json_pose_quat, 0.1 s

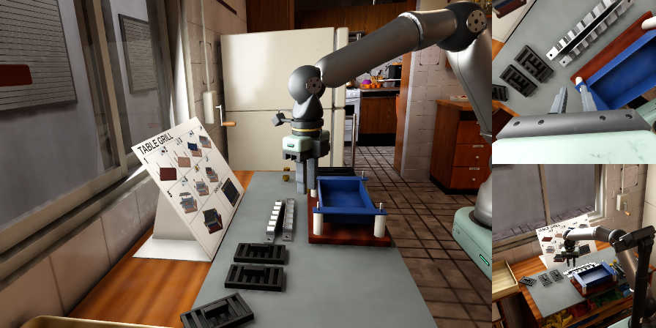R 558 173 148, -1 0 -100, -60 -80 1, 26. Base. Camera 568 865 410, 17 -94 -29, -98 -17 -5
{"arm": {"position": [0.558, 0.173, 0.148], "rotation": [0.004, 0.949, -0.316, -0.003], "gripper": 0.026}, "base": [0.000, 0.000, 0.000]}

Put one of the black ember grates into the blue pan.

{"arm": {"position": [0.598, 0.202, 0.147], "rotation": [0.001, 0.980, -0.198, 0.001]}}
